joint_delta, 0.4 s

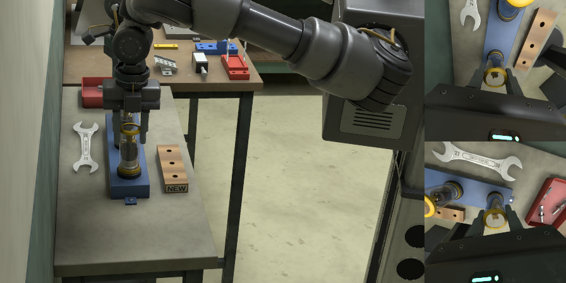R joints 110 0 -121 74 -64 27 120, 588 -56 122, 1 0 -100, 71 -71 1, 42. L joints 115 20 -121 106 -63 16 -78, 512 172 123, 1 0 -100, -95 -32 -2, 41. Torso joints 731. Base. Camera 210 1352 786, 10 -87 -48, -99 -15 7

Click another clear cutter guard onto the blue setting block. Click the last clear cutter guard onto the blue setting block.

R508497484504515516507490 L507498492501509511502460 T498 B500500500
